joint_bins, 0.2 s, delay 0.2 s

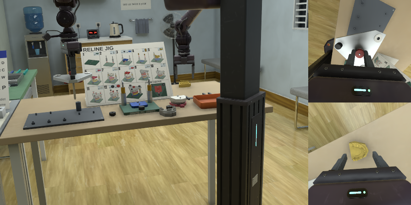R joints 71 58 -116 64 -47 8 -22, 450 -489 55, 0 0 -100, -84 -54 0, 80. L joints 94 41 -117 89 -65 3 25, 511 233 197, 0 0 -100, 92 -39 0, 26. Torso joints 896. Base. Camera -602 1089 413, 61 -75 -26, -78 -62 -5

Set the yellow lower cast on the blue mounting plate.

121 122 128 118 133 131 128 186 128 128 128 128 128 128 128 1 128 128 128 128
